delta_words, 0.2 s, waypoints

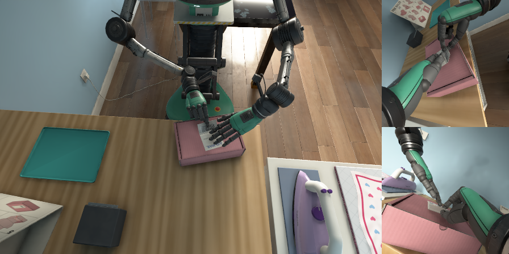R 48 656 366, 28 63 -72, 3 -76 -65, 0, tips 15 41 123, 17 51 125, 7 45 63, -10 43 56, -22 41 51. L 161 674 348, 4 100 2, 95 -4 31, 30, tips 55 -104 74, 27 -144 96, 4 -153 102, -18 -145 97, -40 -122 85. Base. Camera 1551, -2 88 47, 100 2 0

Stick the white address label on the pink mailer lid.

R right 0t503509497i502488495m500500500r500500500l501499501 L left 2 down 14 tipaway 0 close 1t500500500i500500501m500500500r500500500 B500500500
